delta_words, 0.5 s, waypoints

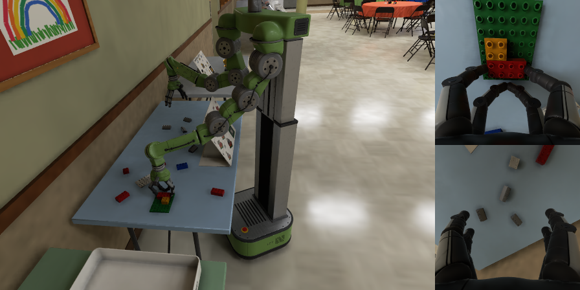R -319 688 1643, 0 100 0, -69 0 -73, 126, tips 18 -74 147, 18 74 147, -18 74 147, -18 -74 147. L -322 892 970, 0 100 -1, -100 0 10, 58, tips 18 35 145, 18 -39 146, -18 -5 146, -18 5 146. Base. Camera 1680, -3 54 84, 100 6 0

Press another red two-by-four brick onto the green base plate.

R left 1 near 1 ccw 1r500500500 L right 1 down 2 tipaway 0 open 30t500516500i500488501m500497500r500503500 B500500500
